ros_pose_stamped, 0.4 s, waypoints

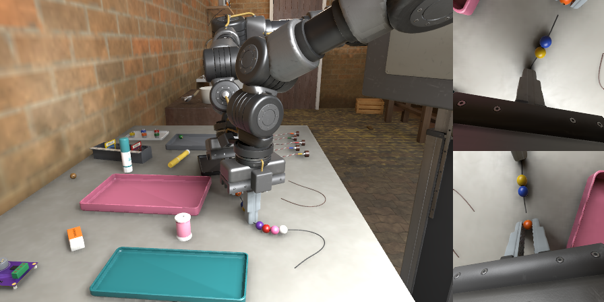R 537 -120 18, 4 34 -94, 99 -11 0, 15. L 559 -8 14, -1 -7 -100, -100 3 1, 0. Base. Camera 808 463 331, -37 -87 -33, -92 40 -2
right_pose: {position: {x: 0.5366, y: -0.1204, z: 0.0179}, orientation: {x: -0.734, y: -0.656, z: -0.130, w: 0.116}}
right_gripper: {position: 0.0148}
left_pose: {position: {x: 0.5592, y: -0.0081, z: 0.0136}, orientation: {x: 0.695, y: -0.718, z: 0.023, w: 0.027}}
left_gripper: {position: 0.0000}
base: {forward: 0.0000, left: 0.0000, turn_left: 0.000}

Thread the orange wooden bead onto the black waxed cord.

right_pose: {position: {x: 0.5370, y: -0.1141, z: 0.0175}, orientation: {x: -0.734, y: -0.656, z: -0.131, w: 0.117}}
right_gripper: {position: 0.0097}
left_pose: {position: {x: 0.5591, y: -0.0083, z: 0.0136}, orientation: {x: 0.695, y: -0.718, z: 0.023, w: 0.027}}
left_gripper: {position: 0.0004}
